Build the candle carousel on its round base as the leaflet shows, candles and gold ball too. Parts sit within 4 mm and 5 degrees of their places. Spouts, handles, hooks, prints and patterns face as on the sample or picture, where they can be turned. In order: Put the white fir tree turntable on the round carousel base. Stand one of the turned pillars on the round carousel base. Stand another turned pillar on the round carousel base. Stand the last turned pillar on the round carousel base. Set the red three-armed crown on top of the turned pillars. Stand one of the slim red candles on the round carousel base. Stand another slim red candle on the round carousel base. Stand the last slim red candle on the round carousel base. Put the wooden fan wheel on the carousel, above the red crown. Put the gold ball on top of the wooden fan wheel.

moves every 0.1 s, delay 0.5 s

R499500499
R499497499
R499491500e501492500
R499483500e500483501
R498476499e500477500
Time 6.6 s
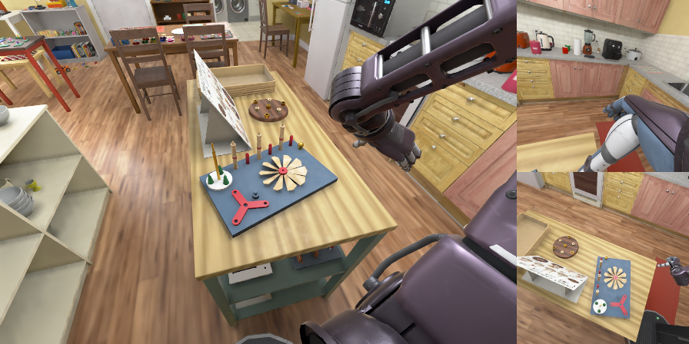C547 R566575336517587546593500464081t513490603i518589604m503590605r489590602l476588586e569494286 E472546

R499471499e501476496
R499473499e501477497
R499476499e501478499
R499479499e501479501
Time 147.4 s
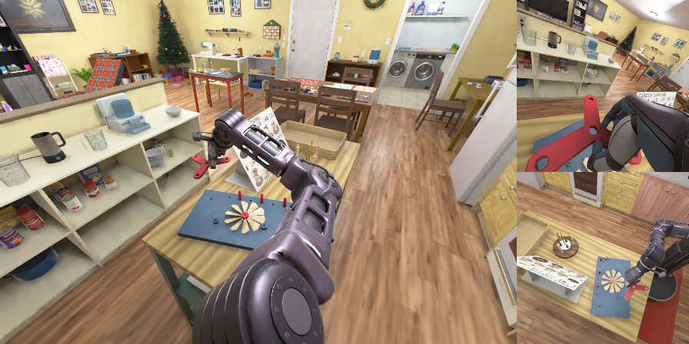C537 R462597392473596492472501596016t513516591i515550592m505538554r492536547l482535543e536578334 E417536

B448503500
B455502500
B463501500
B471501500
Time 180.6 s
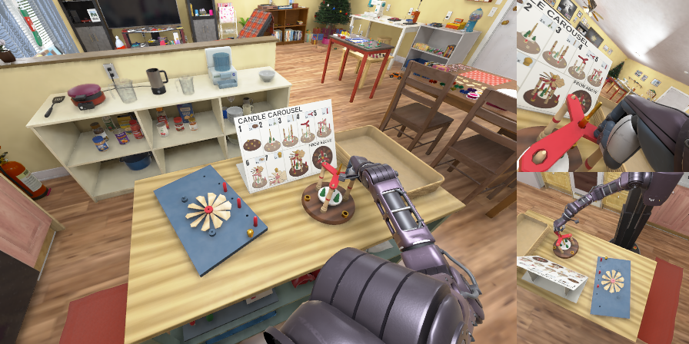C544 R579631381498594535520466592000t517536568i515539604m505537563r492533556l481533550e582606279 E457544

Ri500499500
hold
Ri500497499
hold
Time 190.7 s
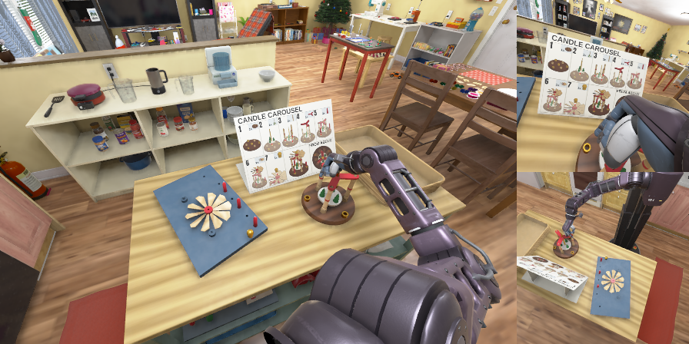C545 R552623371458591502505500600000t517537569i514542605m505537563r492533556l481533550e586598283 E457544

hold
Rt500496499
hold
hold
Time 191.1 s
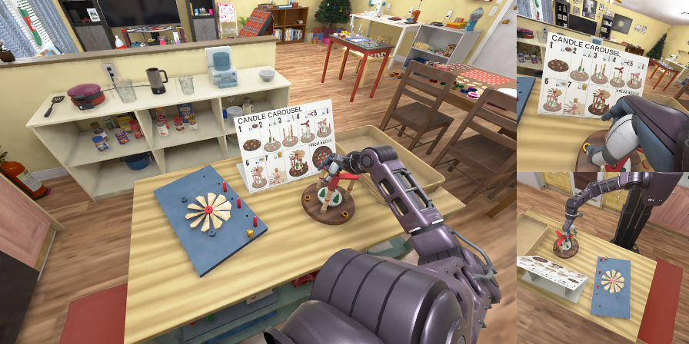C545 R553623371458591502505500600053t513496605i513585605m505537563r492533556l482533550e586598283 E457544

R493503498500499501500t500517501i500484501
R487507495500498503500
R479513492500497505500i500487500
R472518490500496507500t500507500i500499500
R465524487500494510500t500507500i500492500m500500499r500500499
R460528485500493513500i500494500
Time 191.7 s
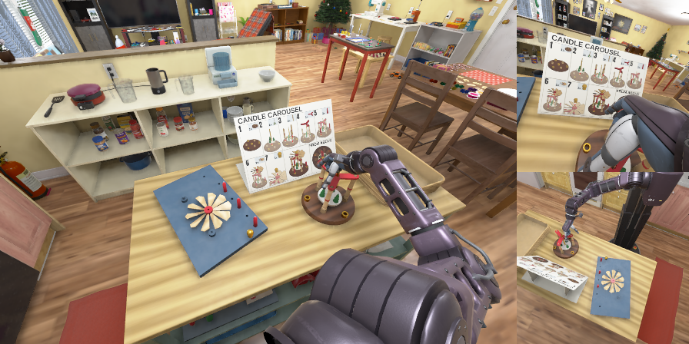C545 R552623371458591502505500600060t513490603i513588604m505537563r492533556l482533550e586599283 E457544

R456532484500492515500t500506500i500494500
R454533484499491516500t500501500i500499500
R454534484498490516500t500505500i501493500
R455533484498491515500t500499500i500501500m500500501
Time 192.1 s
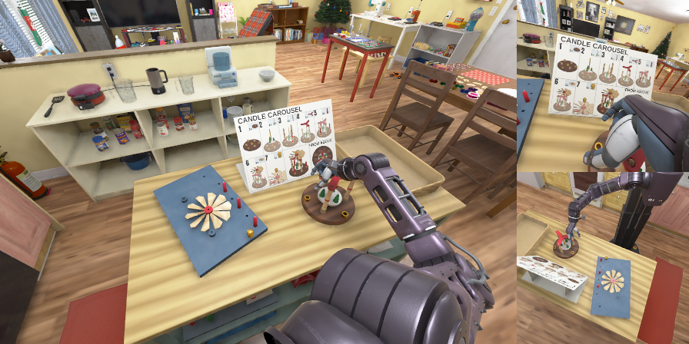C545 R543629368451587500500500600035t513508604i513573605m505537563r492533556l482533550e583604281 E457544

R461530486498493512500i500502500
R468525489498494509500r500500501
R476519492499496506500
R482515494499497505500
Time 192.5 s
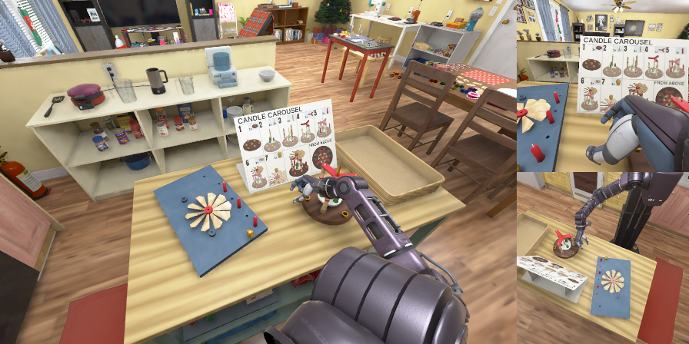C545 R526641362435575492489500599026t513513604i513566605m505537562r492533555l482533550e574613277 E457544

R488510496
R492507498500499501500
R496503499500499501500
R498502499
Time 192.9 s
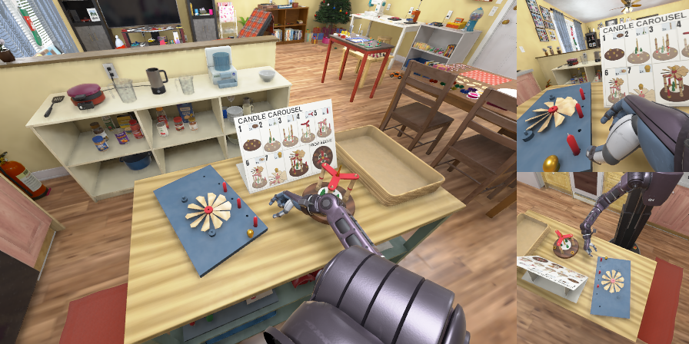C545 R510653356424563483478500598027t513512604i513567605m505537563r492533556l482533550e565620277 E457544

hold
R499500499
hold
hold
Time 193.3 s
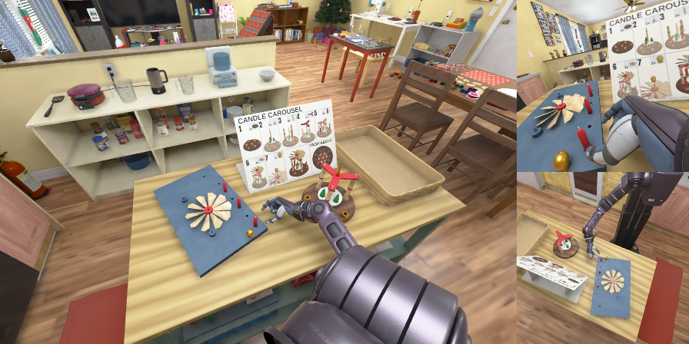C545 R506656355423561481476500597027t513512604i513567605m505537563r492533556l482533550e562622277 E457544

R495502498t500506500i500495500
R491505497
R487509495i500495500
R485511495t500504500i500495500
R486510495t500504500i500495500
